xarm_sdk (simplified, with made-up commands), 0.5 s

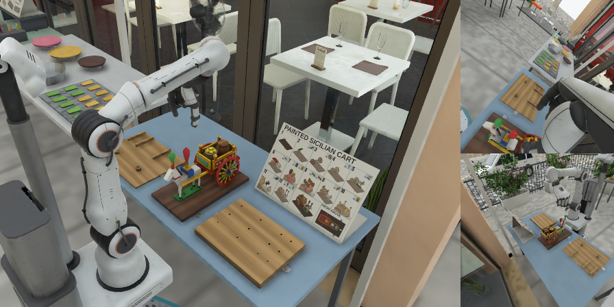R 444 125 355, 0 -4 -100, 0 100 -4, 52, tips 21 16 176, 21 117 178, 9 62 105, -14 57 94, -30 55 85. Base. Camera -287 -797 1048, 59 56 -59, 71 -71 3
arm.set_servo_cartesian([443.8, 125.5, 355.1, -177.7, -0.1, 179.8])
arm.set_gripper_position(326)
arm.move_thumb(21.3, 15.8, 176.4)
arm.move_index(21.0, 117.1, 178.3)
arm.move_middle(9.2, 61.7, 105.0)
arm.move_ring(-14.3, 57.4, 94.0)
arm.move_little(-30.1, 55.2, 84.9)
base.move(0.0, 0.0, 0.0)

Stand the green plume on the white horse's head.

finish()
